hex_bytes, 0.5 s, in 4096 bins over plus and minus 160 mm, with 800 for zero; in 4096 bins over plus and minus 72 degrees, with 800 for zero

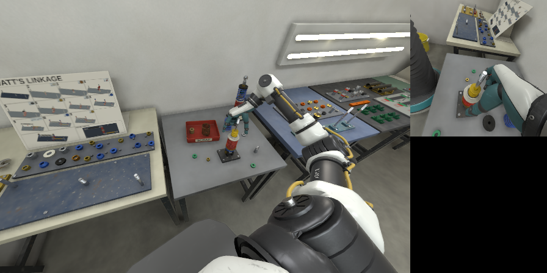R 160 447 454, -2 94 -34, -100 1 8, 63, tips 15 -6 124, 15 99 125, 6 44 74, -10 40 66, -21 39 59. Base. Head -32 43. Camera 636, 3 74 68, 100 -4 0

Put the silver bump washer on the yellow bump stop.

6396FA6FD77381C962ADF8018D171F7FE739736800800800800800800800800800800800800800800
